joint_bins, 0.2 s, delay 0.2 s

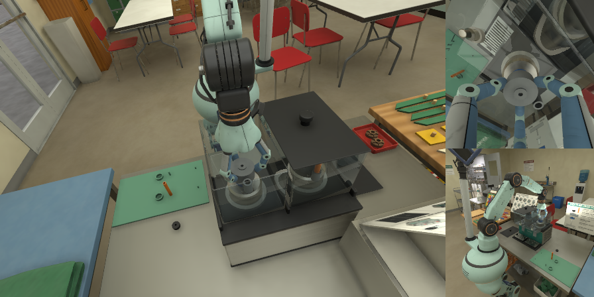R joints 8 27 84 1 61 -20, 537 -76 1014, 1 0 -100, 98 20 1, 51, tips 0 -33 146, 31 17 146, -29 17 146. Torso joints 269. Base. Camera 868 -132 1418, -71 5 -70, 21 97 -15

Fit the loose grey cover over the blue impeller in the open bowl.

128 129 129 128 126 128 65 128 128 128 128 128 128 128 128 128 128 128 128 128
